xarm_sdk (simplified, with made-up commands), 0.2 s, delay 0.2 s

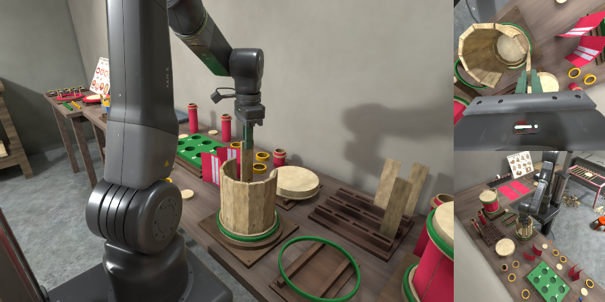R 445 112 1080, 0 0 -100, 46 89 0, 7. Base. Camera -60 -371 1401, 59 67 -44, 74 -67 -2
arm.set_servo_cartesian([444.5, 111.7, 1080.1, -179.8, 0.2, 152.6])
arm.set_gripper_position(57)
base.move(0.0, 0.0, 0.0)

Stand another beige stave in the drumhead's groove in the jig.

arm.set_servo_cartesian([437.5, 118.5, 1079.1, -180.2, 0.1, 149.2])
arm.set_gripper_position(3)
base.move(-0.1, 0.2, 0.0)
